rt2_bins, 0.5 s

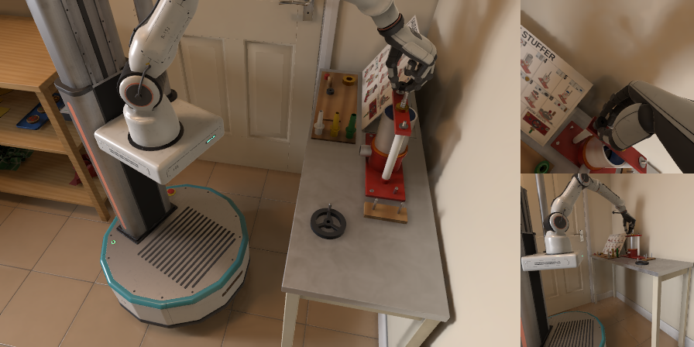R 643 464 1004, 0 3 -100, 86 51 2, 17, tips 22 48 176, 35 91 179, 9 82 178, -14 61 79, -31 59 72. Base. Camera 840 -543 1594, -40 57 -71, 82 57 -1

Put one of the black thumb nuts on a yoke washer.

0 127 129 122 128 128 128 223 125 114 132 130 141 132 128 128 128 128 128 128 128 128 128 128 128 128
